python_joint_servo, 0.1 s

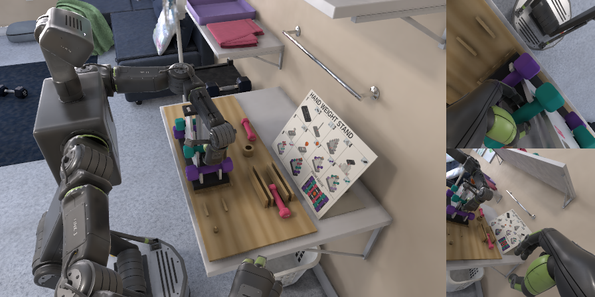R joints 132 93 -102 50 137 -105 -74, 326 -604 359, 30 36 -88, 55 69 47, 33, tips 15 23 124, 24 71 126, 6 71 126, -10 40 66, -21 39 60. L joints 88 -6 -101 75 89 -111 -11, 397 28 157, -1 94 -35, 7 35 93, 21, tips 15 -31 123, 22 -67 125, 4 -66 125, -10 -43 56, -22 -42 51. Torso joints 453. Base. Camera 194 -867 953, 22 72 -66, 96 -30 -1
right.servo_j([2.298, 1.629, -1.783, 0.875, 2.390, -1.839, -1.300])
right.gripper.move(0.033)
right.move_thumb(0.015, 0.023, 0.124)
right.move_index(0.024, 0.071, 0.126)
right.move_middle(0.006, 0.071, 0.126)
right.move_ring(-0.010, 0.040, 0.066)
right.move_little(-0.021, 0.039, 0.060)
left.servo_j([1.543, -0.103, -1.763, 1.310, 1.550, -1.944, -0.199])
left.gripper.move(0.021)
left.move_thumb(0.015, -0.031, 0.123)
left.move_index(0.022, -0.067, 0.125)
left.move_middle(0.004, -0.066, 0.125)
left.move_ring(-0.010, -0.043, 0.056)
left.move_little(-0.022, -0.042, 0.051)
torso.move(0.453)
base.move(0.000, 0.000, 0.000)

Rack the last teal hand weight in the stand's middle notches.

right.servo_j([2.294, 1.631, -1.789, 0.877, 2.394, -1.833, -1.305])
right.move_thumb(0.014, 0.023, 0.124)
right.move_index(0.024, 0.072, 0.126)
right.move_little(-0.021, 0.039, 0.059)
left.servo_j([1.536, -0.107, -1.768, 1.301, 1.546, -1.938, -0.205])
left.gripper.move(0.026)
left.move_thumb(0.015, -0.029, 0.122)
left.move_index(0.021, -0.072, 0.125)
left.move_middle(0.002, -0.070, 0.125)
left.move_ring(-0.010, -0.043, 0.055)
left.move_little(-0.021, -0.041, 0.051)
torso.move(0.456)
